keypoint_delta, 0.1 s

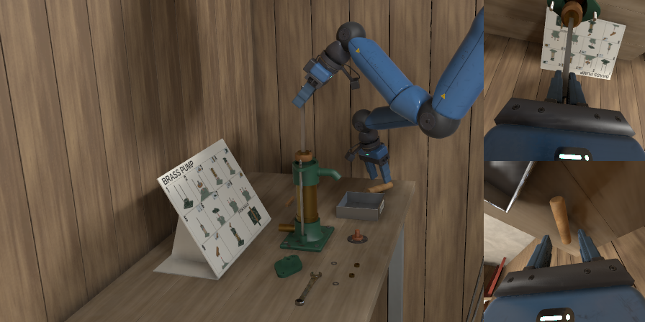R 435 650 1979, 29 94 19, -56 0 83, 52. L 140 308 1645, -60 77 24, -37 0 -93, 14. Base. Camera 1497, -2 27 96, 100 6 0

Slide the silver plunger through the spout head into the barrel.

R500500500 L501503500506501510495501485 B500500500
